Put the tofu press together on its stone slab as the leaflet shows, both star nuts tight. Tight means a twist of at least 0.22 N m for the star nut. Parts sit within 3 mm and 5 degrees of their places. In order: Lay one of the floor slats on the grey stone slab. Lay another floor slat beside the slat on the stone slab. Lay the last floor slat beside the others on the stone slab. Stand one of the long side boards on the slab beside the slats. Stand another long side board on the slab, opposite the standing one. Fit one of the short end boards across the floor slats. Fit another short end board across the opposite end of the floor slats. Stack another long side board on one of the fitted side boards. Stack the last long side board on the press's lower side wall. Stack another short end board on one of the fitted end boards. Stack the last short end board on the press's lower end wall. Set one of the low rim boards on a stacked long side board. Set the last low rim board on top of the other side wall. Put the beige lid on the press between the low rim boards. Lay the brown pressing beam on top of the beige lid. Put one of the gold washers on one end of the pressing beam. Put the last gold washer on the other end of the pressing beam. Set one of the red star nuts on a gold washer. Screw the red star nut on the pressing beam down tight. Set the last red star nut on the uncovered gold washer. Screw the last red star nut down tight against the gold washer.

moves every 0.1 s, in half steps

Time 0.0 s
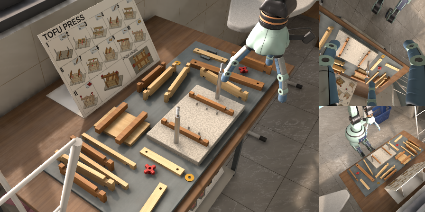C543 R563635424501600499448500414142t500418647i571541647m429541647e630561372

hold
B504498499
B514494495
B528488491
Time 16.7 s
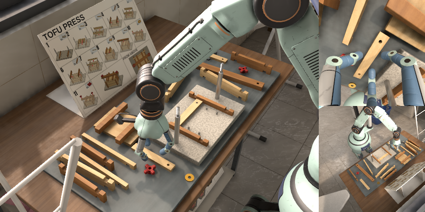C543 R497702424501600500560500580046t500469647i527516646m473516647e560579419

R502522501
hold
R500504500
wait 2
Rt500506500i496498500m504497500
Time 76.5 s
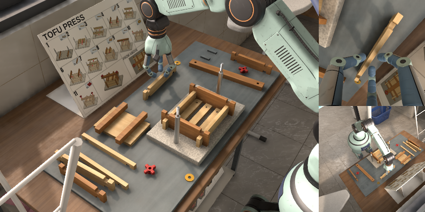C543 R503693507507600495417509555030t500476646i520511646m480511647e557600455

R496510499
R494520498499500497500
R497522497
R498520499
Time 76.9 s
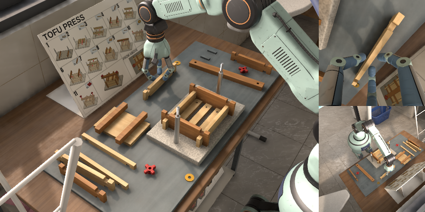C543 R503697507509599495417510555030t500476646i520511646m480511647e556602456

R500510500
hold
hold
Rt500504501i497498501m505497500
hold
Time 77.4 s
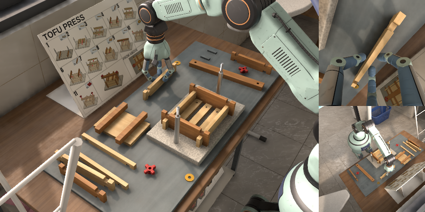C543 R503698507508600495417510555029t500477647i519511646m481511647e556602456

Rt500505500i496498500m505497500
Rt500506500i495497500m504498500
Rt500505498i494497498m505497498
Rt500512494i485492492m515491491
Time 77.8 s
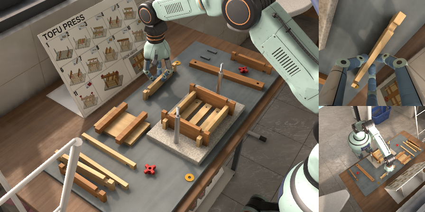C543 R503698507508600495417510555017t500483647i514509647m486508647e556602456

R500496500t500519489i478487485m522486484
R500480500t500517491i483488488m517488488
R501456496t500517491i490489493m511489492
R507428481499502502500t500516492i492489494m510488493
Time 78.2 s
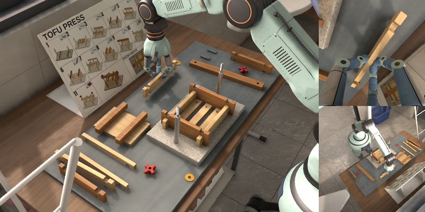C543 R503694507508600495417510555007t500484646i506507643m494507643e557600455

R515410463499504502500m509488493
R529422434500504500500t500515492i489490491m512490491
R539444406500504500500t500514493i490491493m510491492
R546466391t500513494i492492494m509491494
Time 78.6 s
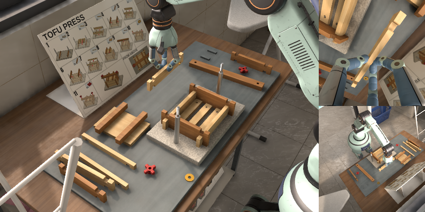C543 R508678493507600495419508558007t500484646i506507643m495507643e566584444

R547484387500504500500i493493494m508492494
R545496393t500512494i493493495m507492494
R537502411498502499500i494493496m507493495
R525510441t500511495i494494496m506493495
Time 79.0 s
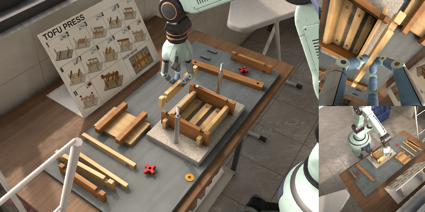C543 R518676470506600496420507559007t500484646i507507643m494507644e577572430

R512516472
R503512491i495494496
R501504498m505493496
hold
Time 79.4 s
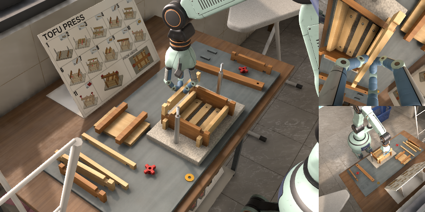C543 R519678467506600495420508559007t500484646i507507643m494507644e577571429

hold
Rt500510495
R502504501499502497500
R504510499
R504510499
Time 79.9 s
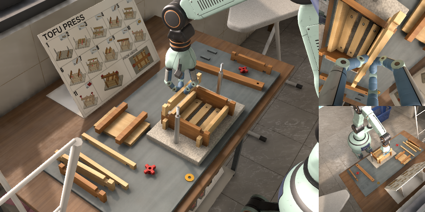C543 R520679467508600494421510560007t500484646i507507643m494507644e577572430

R503510499
R500510500
R500510500
R500508500
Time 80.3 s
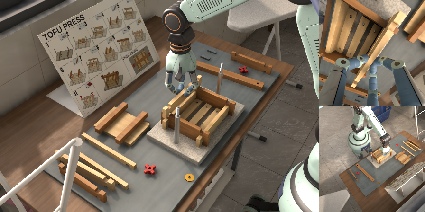C543 R520681467508600494421510560007t500484646i507507643m494507644e576572430

R500508500
R500508500
R500510500
R500510500
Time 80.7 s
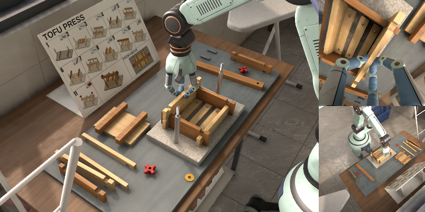C543 R520683467508600494421510560007t500484646i507507643m494507644e575573431

R500510500
R500508500
hold
Rt500512495
hold
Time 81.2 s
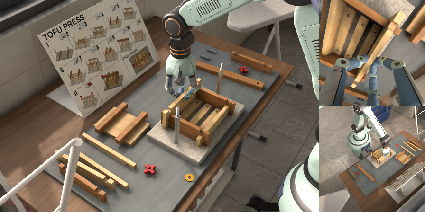C543 R520684467508600494420510560008t500483647i507507644m494507644e575573431

hold
Rt500507497i497496498m504495498
Rt500501500i499499500m501499500
Rt500498500i501501500m498501500
Rt500496500i503502500m497502500
Rt500495499i506503500m493503500
Rt500495500i508503502m489503502
Rt500498500i508502502
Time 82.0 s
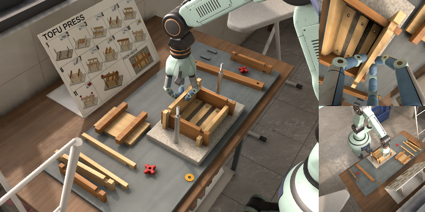C543 R520685467508600494421510560020t500478646i512510644m488510644e575573431

Ri506501502m494501502
R500494500t500501500
R498480499500504500500i502500501
R491472497501512498500
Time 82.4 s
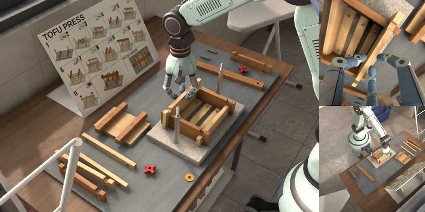C543 R520683467507600494421509561027t500478647i518511646m482511646e575573430

R472476490499526497500m499500500
R454486486498540499500i501500500
R441494480496556499500
R438498477496564499500
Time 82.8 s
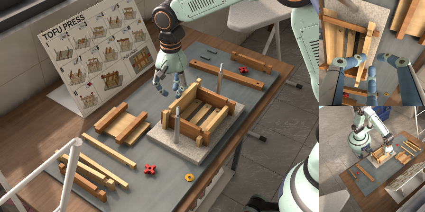C543 R511679464507599491442511581028t500478647i519511646m481511646e572575431

R436502476496570499500
R442504478496570499500
R443502476496570501500
R444502472496570501500
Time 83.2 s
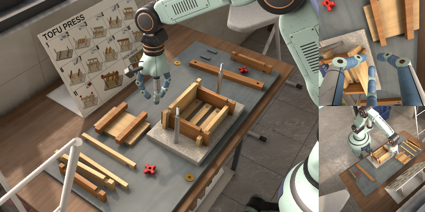C543 R498679458502599486491514599028t500478647i519511646m481511646e565579432

R443502470497570503500
R440504466497570503500
R435502456495568502500
R426504445497556503500
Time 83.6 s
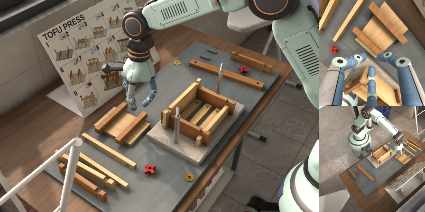C543 R484680450494599484542517589028t500478647i519511646m481511646e560582430

R418504431499530502500
R416504418
R419504409
R428504403
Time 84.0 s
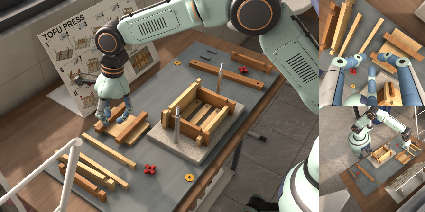C543 R466681434492599486554517583028t500478647i519511646m481511646e550589425

R432506398
R440514403
R452532413
R465544435
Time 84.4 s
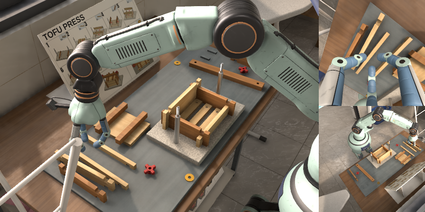C543 R453684413492599486554516583028t500478647i519511646m481511646e540597416

R481546464
R491538489
R498520499
hold
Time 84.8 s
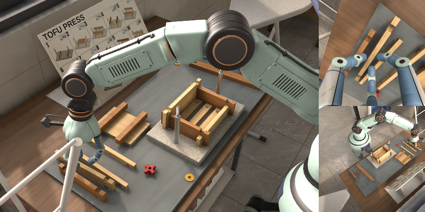C543 R450692408491599486554517583028t500478647i519511646m481511646e537602414

hold
R502500501
hold
hold
R503514499
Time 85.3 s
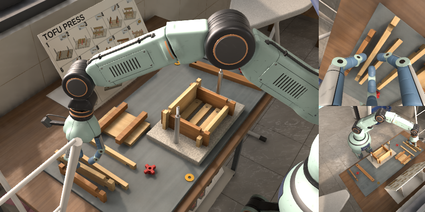C543 R450692408491599485553517583028t500478647i519511646m481511646e537601415

R504528499498500499500
R502530501
R500524500
R500514500
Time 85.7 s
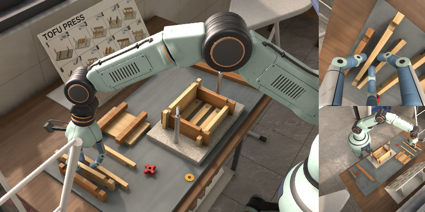C543 R450698408492598485554518583028t500478647i519511646m481511646e536603415

hold
R500500500
hold
Rt500505500i496498500m504498500
hold
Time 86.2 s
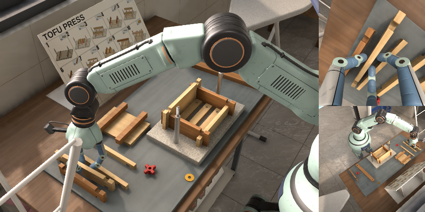C543 R451698408491598485554518583024t500481647i518510646m482510646e536603415

Rt500505500i496498500
Rt500504500i496498500m504498500
Rt500509496i489494495m511494495
Rt500518490i479487486m521487486
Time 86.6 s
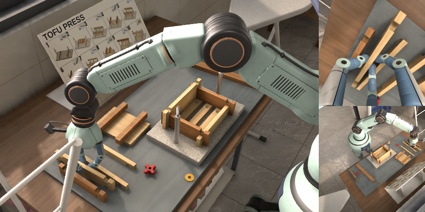C543 R451698408491598485554518583012t500484646i510508645m490508645e536603415

R500496500500498500500t500521487i476485482m524485482
R500478500500496500500t500518489i487488489m513488489
R503454499500494500500t500516491i488489490m512489491
R516422497500484500500i489489491m511489491
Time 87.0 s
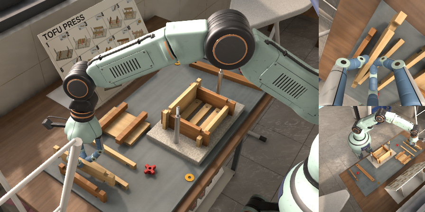C543 R451691408492598484550518585007t500485645i506508643m494508642e537601415

R531400496502474501500i488489490m512489490
R560402491503466499500
R587416488501460498500
R610442487501456498500
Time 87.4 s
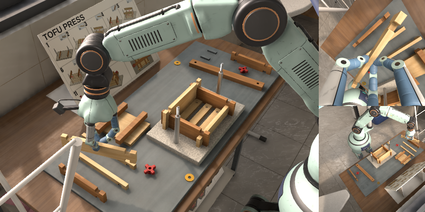C543 R466672406496599484525517595007t500485645i506508642m494508642e549587414

R622468489503454499500t500517491
R626486497503454499500
R629494506501452496500
R628498521501450496500
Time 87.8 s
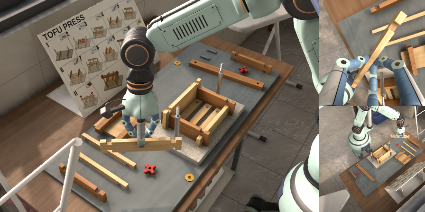C543 R494669406501599485490515598007t500485646i506508642m494508642e569572415

R625500535503450499500
R620500552503450499500t500516491
R610498568503450497500
R605500583503450497500
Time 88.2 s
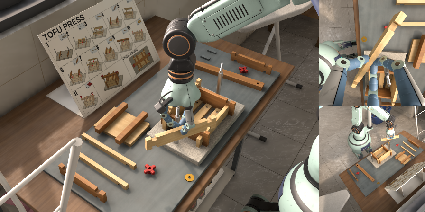C543 R519669418506599488455514588007t500485646i506508642m494508642e588564416

R595500592503454499500
R587500598503456499500
R581504602503458499500t500517491
R570518598503464499500
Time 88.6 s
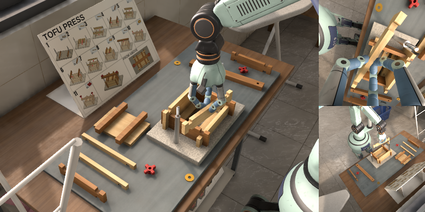C543 R538669439508599490429513569007t500485646i506508642m494508642e599562414

R558530588503470499500
R536540555503480499500
R517542525503488499500
R507528509t500516491
